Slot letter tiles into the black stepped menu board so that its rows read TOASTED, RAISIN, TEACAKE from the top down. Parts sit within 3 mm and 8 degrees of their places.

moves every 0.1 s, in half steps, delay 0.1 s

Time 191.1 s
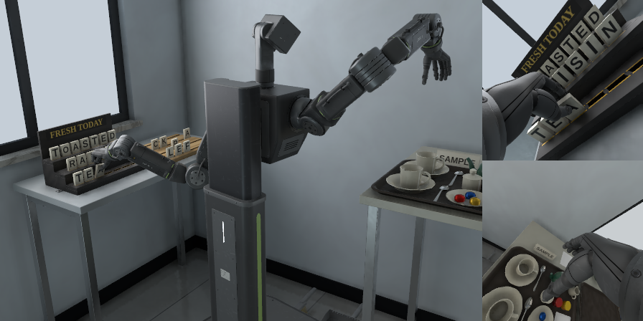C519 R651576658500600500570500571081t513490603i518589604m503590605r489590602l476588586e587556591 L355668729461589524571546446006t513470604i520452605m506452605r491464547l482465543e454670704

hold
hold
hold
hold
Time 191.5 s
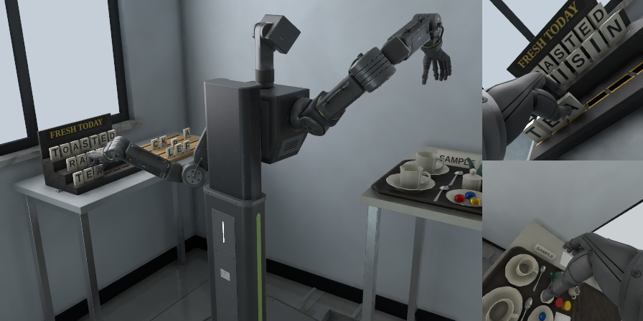C519 R651576658500600500570500571081t513490603i518589604m503590605r489590602l476588586e587556591 L353669729466590528573544447006t513470604i520452606m506452605r491464547l482465543e451669704

Lt502488496i499506498m499505498
L498500502t501496499i500502499m500502499
Lt500501500i500499500m500499500
Lt500501500m500499500
L500498502t500502500i499498500m500498500
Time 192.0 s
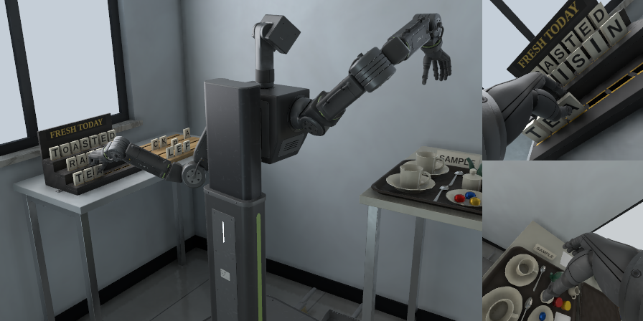C519 R651576658500600500570500571081t513490603i518589604m503590605r489590602l476588586e587556591 L353669729466590528573544447007t513471604i521451606m506451605r491464547l482465543e451669704

L500496504t500502500i500498500m500498500
L504488508t500506500i500493500m500495500r500501501l500500501
L510478514i500494500m500495500r500501504l500501503e502496486
L523462533t500503500r500501503e505498482
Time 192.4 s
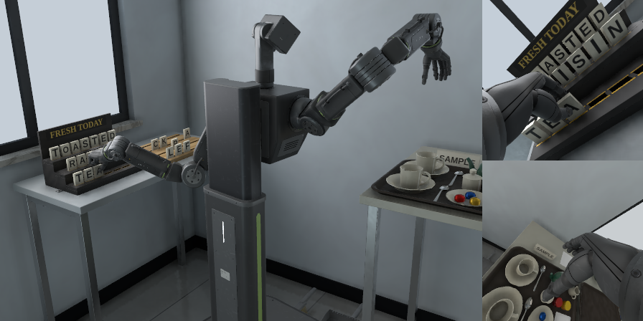C519 R651576658500600500570500571081t513490603i518589604m503590605r489590602l476588586e587556591 L353668729466590528573544447014t513474604i520447606m506448606r491464547l482465543e451669704

L540454555t500501500i500499500r500501506l501501504
L559460580r500501504l500500503
L573472598r500501504
L582486609r500500502l500500501e546530553
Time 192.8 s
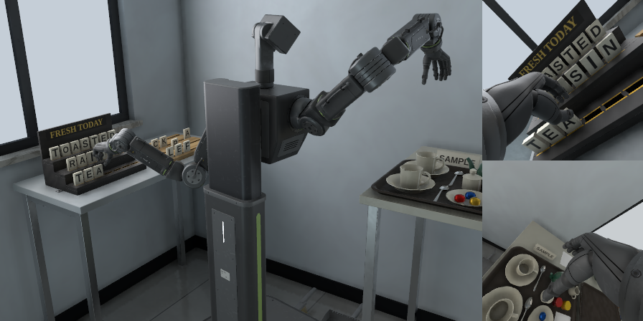C519 R651576658500600500570500571081t513490603i518589604m503590605r489590602l476588586e587556591 L358662736466590527573544447021t513477604i520443606m506444606r491466553l482466548e452669703

L586492615l500500501e552530562
L588496617502500502500e556528568
L588496617e558524570
L586496617e563520578
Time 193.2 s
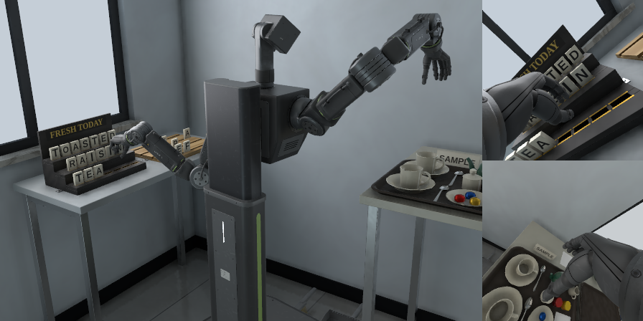C519 R651576658500600500570500571081t513490603i518589604m503590605r489590602l476588586e587556591 L371660754465590527573544448021t513478604i520443606m506444606r491466555l481466549e460674712

L584496617500500504500e567516590
L576498622e563510592
L566498626500500504500e555502592
L546496633
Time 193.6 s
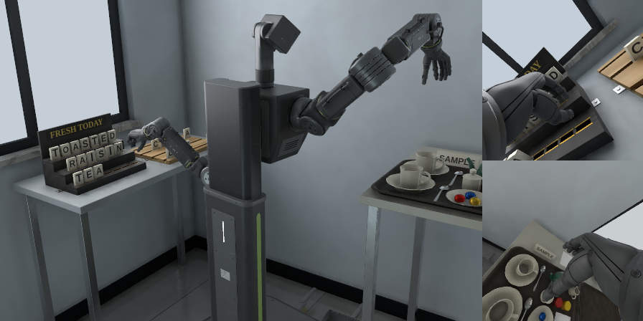C519 R651576658500600500570500571081t513490603i518589604m503590605r489590602l476588586e587556591 L385660772463589527572545448021t513478604i520443606m506444606r491466555l481466549e471677726

L529496639
L511498642
L499500642500500502500
L497504642
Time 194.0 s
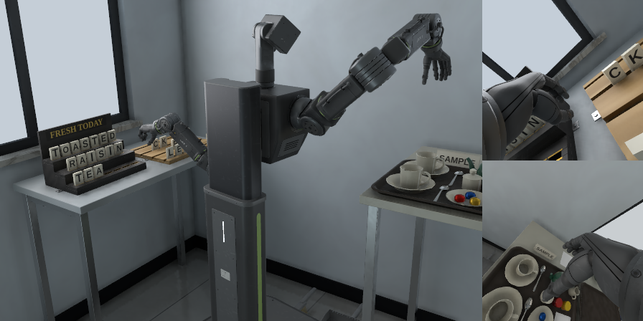C519 R651576658500600500570500571081t513490603i518589604m503590605r489590602l476588586e587556591 L391660794463589527572546448021t513478604i520443606m506444606r491466555l481466549e475675740

L499508638
L508516622
L515520602
L518520573
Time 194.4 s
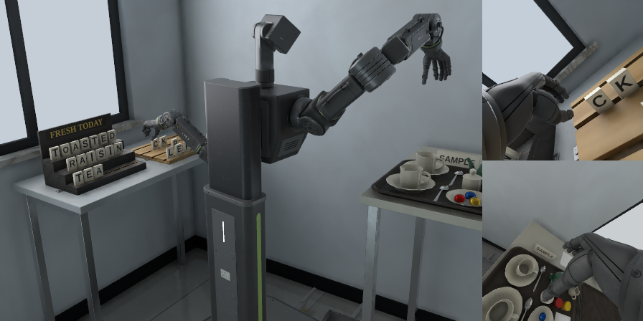C519 R651576659500600500570500571081t513490603i518589604m503590605r489590602l476588586e587556591 L391661816462589527572546448021t513478604i520443606m506444606r491466555l481466549e475671753

L518518547
L511512526
hold
hold
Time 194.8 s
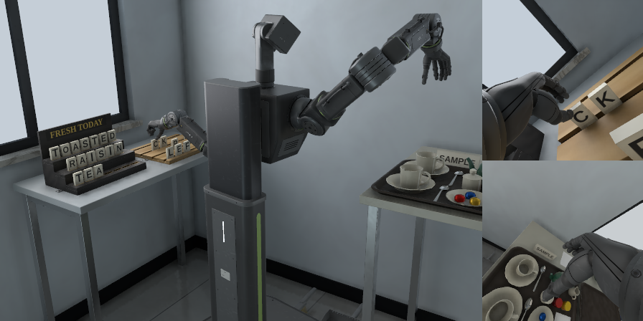C519 R651576659500600500570500571081t513490603i518589604m503590605r489590602l476588586e587556591 L393664825462588527572547448021t513478604i520443606m506444606r491466555l481466549e477669758

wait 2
L500500498
hold
L500506498
L498518496
L498530496t500495500i500507500m499506500l501501501
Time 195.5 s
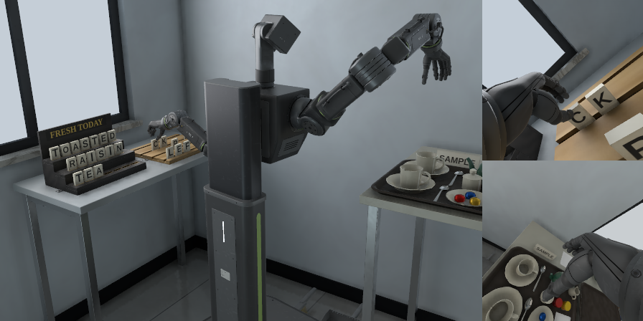C519 R651576659500600500570500571081t513490603i518589604m503590605r489590602l476588586e587556591 L394664826462588527572547448021t513478604i520443606m506444606r491466555l481466549e477669758

L498538496
L500534498i499508499m500506499
L500524500t500496500i499508499m500506499
L500514500t500498500m500505500
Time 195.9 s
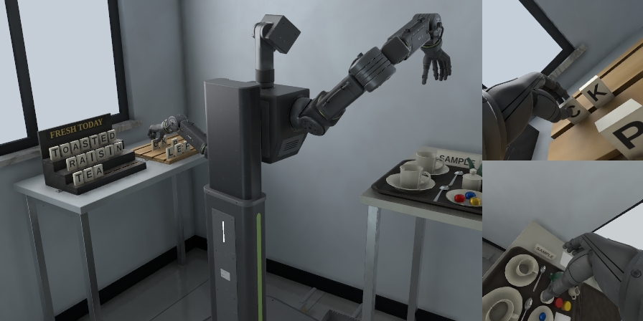C519 R651576659500600500570500571081t513490603i518589604m503590605r489590602l476588586e587556591 L394669826462588527572547448011t513473604i520450606m505449605r492466555l482467550e478670756

Lt500501500i500501500m500503500
Lt501493498i499503499m500501499
Lt501486495i499505497m500503497r500500498l500500498
L498496500t502482493i498508496m499506496
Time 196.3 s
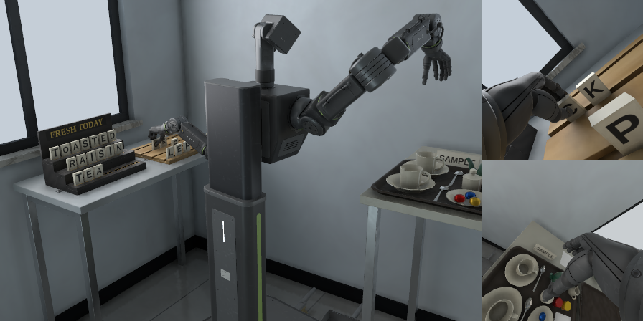C519 R651576658500600500570500571081t513490603i518589604m503590605r489590602l476588586e587556591 L394671826462588527572547448009t513474605i520453606m505452606r492466555l482467550e479670755

L498482498t502484494r500500497l501500498
L498456498502500500500i498509497m499507497l501500498
L498424498t502486495m500507497r500500498
L500406486r500500498l500500498
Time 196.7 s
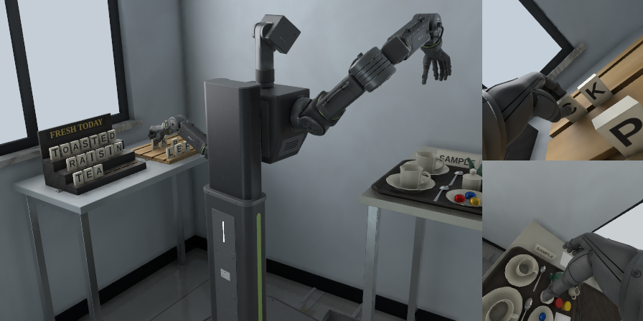C519 R651576659500600500570500571081t513490603i518589604m503590605r489590602l476588586e587556591 L394669826462588527572547448006t513471604i519452605m505452605r492466553l483467548e478670756

L501400464
L502420432t501485495r500500498l500500498
L503450398
L502476374r500500498l500499498
